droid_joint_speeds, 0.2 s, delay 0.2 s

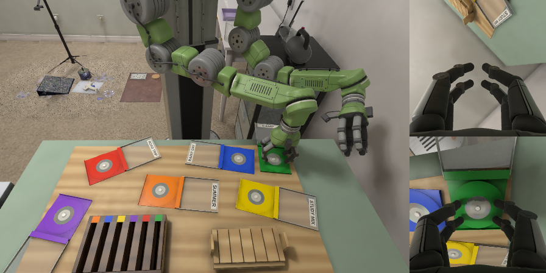R joints -38 18 62 14 38 -115 13, 503 131 33, 1 0 -100, 45 89 0, 58, tips 18 -37 147, 18 37 147, -18 37 147, -18 -37 147. L joints 27 -6 52 66 90 -89 -77, 648 245 195, 75 -59 -30, 24 67 -71, 13, tips 18 15 147, 18 -15 147, -18 -15 146, -18 15 146. Torso joints 644. Base. Camera 832 -314 662, -61 28 -75, 38 93 4

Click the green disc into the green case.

[0.00, 0.05, -0.16, 0.01, -0.05, 0.12, -0.07, 0.54, 0.000, 0.000, 0.000, 0.000, 0.000, 0.000, 0.000, 0.000, 0.000, 0.000, 0.000, 0.000, 0.00, 0.01, -0.01, -0.01, 0.00, 0.00, 0.00, 0.89, 0.000, 0.000, 0.000, 0.000, 0.000, 0.000, 0.000, 0.000, 0.000, 0.000, 0.000, 0.000, 0.000, 0.000, 0.000, 0.00]
